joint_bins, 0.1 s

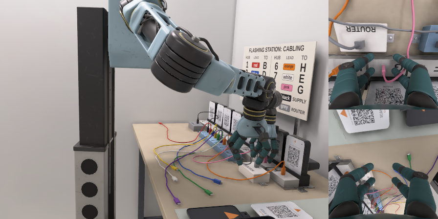R joints 33 60 -59 113 67 -71 -140, 391 -205 128, 1 23 -97, -99 -11 -4, 39, tips 19 -28 131, 19 27 131, -19 28 131, -19 -27 131. L joints 52 -4 -68 40 50 -78 -36, 511 10 56, -6 0 -100, -22 98 1, 39, tips 18 28 131, 19 -27 131, -19 -28 131, -19 28 131. Torso joints 841. Base. Camera 148 -995 407, -1 98 -18, 100 2 3

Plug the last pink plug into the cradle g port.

121 138 123 142 114 128 135 90 128 128 128 128 128 128 128 128 128 128 128 128 128 131 129 135 128 124 131 91 128 128 128 128 128 128 128 128 128 128 128 128 128 128 128 128
